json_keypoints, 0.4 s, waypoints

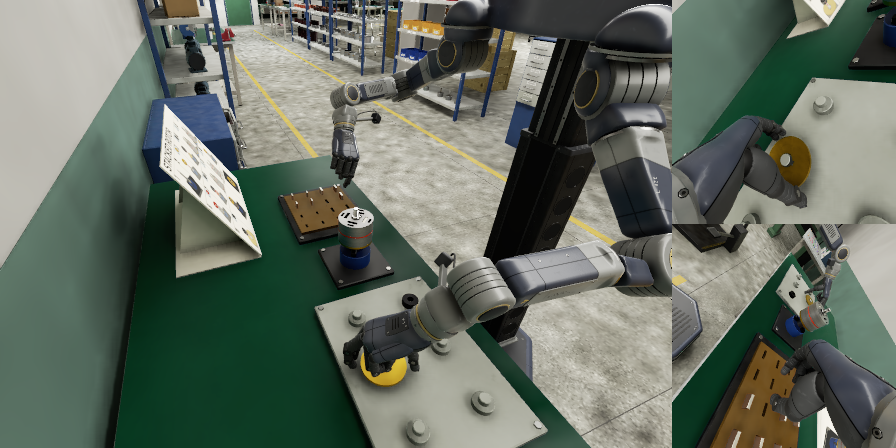R 410 -228 90, 24 -2 -97, 12 99 1, 19, tips 15 23 124, 15 71 125, 6 44 74, -10 41 66, -21 39 60. L 547 310 21, -1 0 -100, -88 48 1, 92, tips 15 6 125, 24 -100 126, 6 -100 125, -10 -40 66, -21 -39 60. Base. Camera 745 612 564, -28 -77 -58, -94 35 -1
{"right": {"points": [382.0, -225.4, 206.1, 408.1, -247.6, 89.4, 412.8, -208.5, 89.7], "thumb": [15.1, 23.0, 123.7], "index": [15.3, 71.2, 125.1], "middle": [6.2, 43.5, 73.9], "ring": [-9.9, 40.5, 65.8], "little": [-21.0, 39.2, 59.6]}, "left": {"points": [548.3, 309.3, 141.4, 498.5, 336.1, 21.8, 596.5, 282.9, 21.0], "thumb": [14.8, 6.5, 124.6], "index": [23.7, -99.6, 125.6], "middle": [5.9, -100.4, 125.4], "ring": [-9.5, -39.8, 65.9], "little": [-20.9, -39.3, 59.5]}, "base": [0.0, 0.0, 0.000]}

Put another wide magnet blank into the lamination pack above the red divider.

{"right": {"points": [375.5, -257.2, 161.2, 404.2, -276.7, 44.7, 404.2, -237.7, 44.7], "thumb": [15.2, 23.3, 123.8], "index": [15.2, 70.2, 125.0], "middle": [6.2, 43.7, 74.1], "ring": [-10.0, 40.5, 65.4], "little": [-20.8, 39.5, 59.3]}, "left": {"points": [548.3, 309.4, 141.5, 498.4, 335.9, 21.8, 596.6, 283.0, 21.1], "thumb": [14.9, 6.4, 124.7], "index": [23.6, -99.4, 125.7], "middle": [5.8, -100.6, 125.3], "ring": [-9.5, -39.8, 65.8], "little": [-21.5, -39.3, 59.2]}, "base": [0.1, 0.0, 0.000]}
